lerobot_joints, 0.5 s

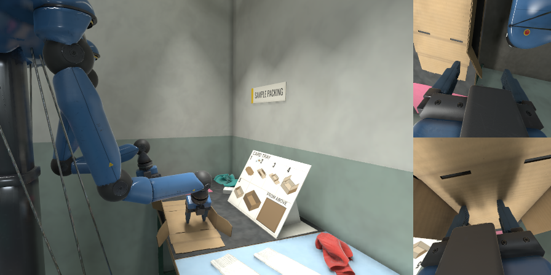R joints -16 10 79 29 -78 109, 491 9 20, 6 50 -86, -99 11 0, 60. L joints -3 -20 127 1 -97 -93, 340 198 90, 17 -3 -99, -98 11 -17, 87. Torso joints 742. Base. Camera 155 -943 462, 38 92 -10, 93 -38 -1
{"right_j1.pos": -15.6, "right_j2.pos": 9.9, "right_j3.pos": 78.9, "right_j4.pos": 28.7, "right_j5.pos": -78.0, "right_j6.pos": 108.6, "right_grip.pos": 64, "left_j1.pos": -3.1, "left_j2.pos": -20.0, "left_j3.pos": 126.8, "left_j4.pos": 1.0, "left_j5.pos": -97.3, "left_j6.pos": -93.3, "left_grip.pos": 92, "t1.pos": 742.3, "forward.pos": 0.0, "left.pos": 0.0, "turn_left.pos": 0.0}

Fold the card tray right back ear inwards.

{"right_j1.pos": -15.8, "right_j2.pos": 10.5, "right_j3.pos": 76.7, "right_j4.pos": 28.5, "right_j5.pos": -76.8, "right_j6.pos": 108.0, "right_grip.pos": 64, "left_j1.pos": -1.1, "left_j2.pos": -19.5, "left_j3.pos": 119.5, "left_j4.pos": 0.3, "left_j5.pos": -94.6, "left_j6.pos": -95.1, "left_grip.pos": 77, "t1.pos": 741.6, "forward.pos": -0.1, "left.pos": 0.0, "turn_left.pos": 0.0}
